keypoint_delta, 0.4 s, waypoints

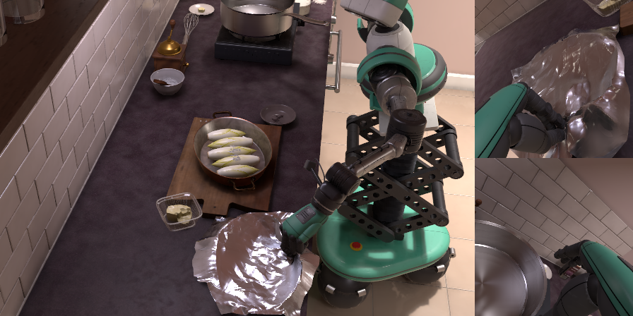R 183 890 2199, -34 94 11, -89 -35 29, 96, tips 15 -12 123, 21 106 124, 4 106 125, -13 107 122, -28 104 102. L 164 1160 1122, -2 100 -1, 87 2 49, 0, tips 15 -37 125, 24 -48 125, 6 -48 125, -10 -40 61, -21 -40 55. Camera 1176, 2 62 79, 100 -3 0

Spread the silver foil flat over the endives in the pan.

R499500499501500500501500500 L499492499t502483494i497508497m499507496r500500496l500500497
